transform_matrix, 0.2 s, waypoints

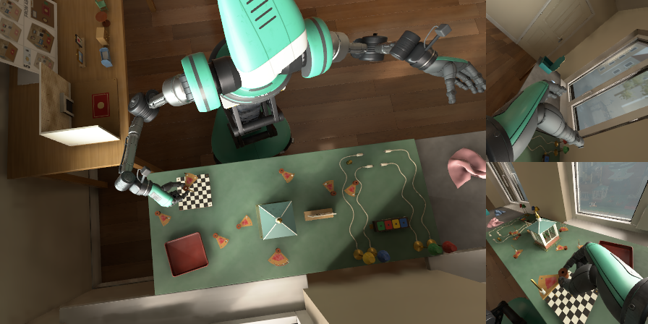R 355 -398 950, -13 69 -72, 98 18 -1, 7, tips 16 31 124, 15 60 126, 7 45 62, -10 42 56, -22 41 51. L 407 502 1291, 100 5 -7, 6 -99 12, 96, tips 15 12 123, 21 -106 124, 4 -106 125, -13 -107 122, -28 -104 102. Base. Camera 514 -206 2022, -17 6 -98, 33 95 0
right matrix: -0.118 0.984 -0.135 0.355 0.706 0.179 0.686 -0.398 0.699 -0.014 -0.715 0.950; gripper: 0.007; thumb: 0.016 0.031 0.124; index: 0.015 0.060 0.126; middle: 0.007 0.045 0.062; ring: -0.010 0.042 0.056; little: -0.022 0.041 0.051
left matrix: 0.062 0.062 0.996 0.407 0.126 -0.991 0.054 0.502 0.990 0.122 -0.069 1.291; gripper: 0.096; thumb: 0.015 0.012 0.123; index: 0.021 -0.106 0.124; middle: 0.004 -0.106 0.125; ring: -0.013 -0.107 0.122; little: -0.028 -0.104 0.102
base: 0.000 0.000 0.000

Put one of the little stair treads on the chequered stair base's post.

right matrix: -0.140 0.981 -0.134 0.356 0.690 0.193 0.697 -0.398 0.710 0.005 -0.704 0.945; gripper: 0.000; thumb: 0.017 0.048 0.119; index: 0.019 0.043 0.120; middle: 0.006 0.045 0.062; ring: -0.011 0.043 0.056; little: -0.021 0.041 0.052
left matrix: 0.061 0.062 0.996 0.407 0.126 -0.991 0.054 0.502 0.990 0.122 -0.069 1.291
